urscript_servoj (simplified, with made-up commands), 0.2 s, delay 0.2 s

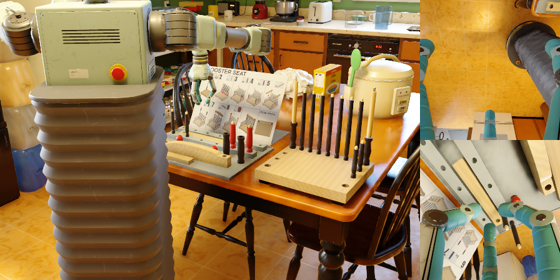R joints 74 45 -84 98 -135 105 115, 505 -255 201, 0 0 -100, 9 100 0, 26, tips 0 -21 146, 18 11 147, -18 10 147. L joints 114 43 -97 91 -114 122 -83, 511 254 464, 0 0 -100, 0 -100 0, 142, tips 0 82 147, 71 -41 147, -71 -41 147. Torso joints 470. Base. Camera -1241 -329 712, 93 2 -36, 2 -100 -2
right: servoj([1.2958, 0.7911, -1.4645, 1.7112, -2.3518, 1.8281, 1.9986])
right: rq_move(209)
right: set_thumb([0.000, -0.021, 0.146])
right: set_index([0.018, 0.011, 0.147])
right: set_middle([-0.018, 0.010, 0.147])
left: servoj([1.9953, 0.7443, -1.6975, 1.5970, -1.9961, 2.1374, -1.4527])
left: rq_move(0)
left: set_thumb([0.000, 0.082, 0.147])
left: set_index([0.071, -0.041, 0.147])
left: set_middle([-0.071, -0.041, 0.147])
set_torso([0.470])
set_base([0.000, 0.000, 0.0000])

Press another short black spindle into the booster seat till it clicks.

right: servoj([1.2596, 0.5447, -1.4711, 1.4217, -2.3783, 1.7674, 1.9872])
right: set_index([0.018, 0.010, 0.146])
right: set_middle([-0.018, 0.010, 0.146])
left: servoj([1.9961, 0.7456, -1.6961, 1.6011, -1.9956, 2.1379, -1.4496])
set_base([0.000, 0.000, 0.0004])
